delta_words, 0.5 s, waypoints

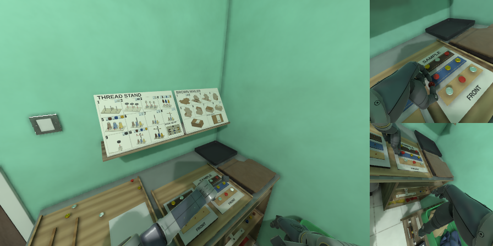R 328 529 254, 3 100 5, 21 -6 98, 96, tips 15 -12 123, 21 106 124, 4 106 125, -13 107 122, -28 104 102. L 142 598 504, 39 91 12, 29 1 -96, 6, tips 18 -32 106, 18 -61 108, 7 -43 64, -10 -41 57, -22 -41 52. Base. Camera 636, 0 34 94, 100 0 0

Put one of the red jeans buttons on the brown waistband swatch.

R right 0 tipaway 0 L left 84 up 20 near 24 tipnear 2 cw 4 tipleft 17 close 6t499494497i501506497m500499498r500499499l500499498
